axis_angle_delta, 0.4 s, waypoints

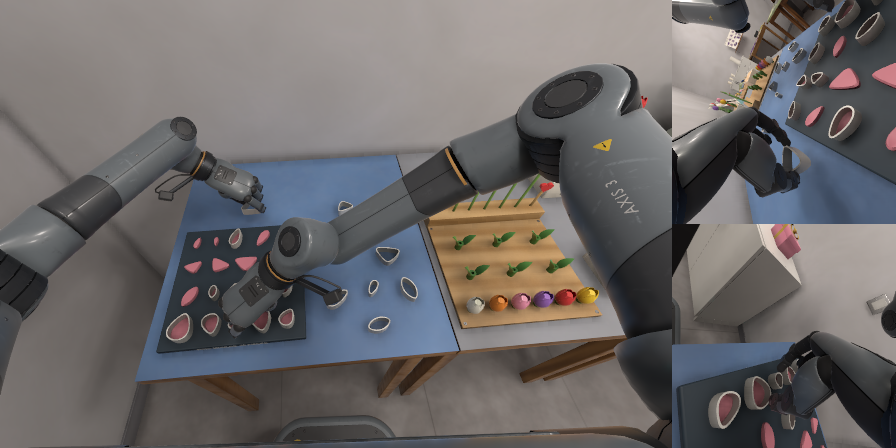R 340 155 67, 22 26 -94, -65 75 5, 19, tips 17 21 124, 26 71 125, 6 43 71, -13 40 64. L 629 190 60, 32 -19 -93, 37 93 -6, 23, tips 17 -19 123, 26 -72 125, 6 -43 66, -13 -41 59. Base. Head -2 52. Camera 126 -2 616, 61 -2 -79, -3 -100 0

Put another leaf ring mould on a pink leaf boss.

right position: -0.2 -11.5 0.4; rotation: -0.39 0.05 0.92 24.4; gripper: 1.9; thumb: 0.0 0.0 0.0; index: 0.0 -0.1 0.0; middle: 0.0 0.1 0.3; ring: 0.0 0.0 0.2
left position: -2.6 1.3 0.8; rotation: 0.01 0.01 1.00 26.7; gripper: 0.8; thumb: 0.1 -0.6 -0.1; index: 0.0 0.6 -0.1; middle: 0.0 0.0 0.0; ring: 0.0 0.0 0.0
base: 0.0 0.0 0.0
head: -0.2 -0.1
